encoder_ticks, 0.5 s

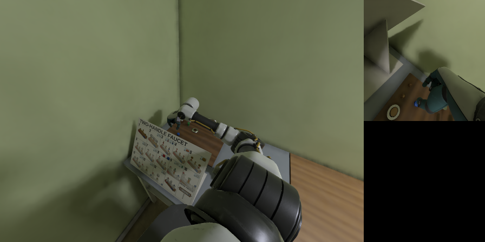R joints 3 56 104 58 -63 -2, 458 -449 130, 0 -1 -100, 98 22 0, 18, tips 15 24 124, 15 69 125, 6 44 74, -10 40 66, -22 39 60. Torso joints 440. Base. Head -48 42. Camera 43 -67 690, 50 -55 -67, -74 -67 0
2081,2684,3226,2703,1327,2028,18,15,24,124,15,69,125,6,44,74,-10,40,66,-22,39,60,440,0,0,2048,1502,2526

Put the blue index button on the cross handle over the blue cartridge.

2087,2678,3222,2701,1323,2025,18,15,24,124,15,70,125,6,44,74,-10,40,65,-21,39,60,440,0,0,2048,1504,2526
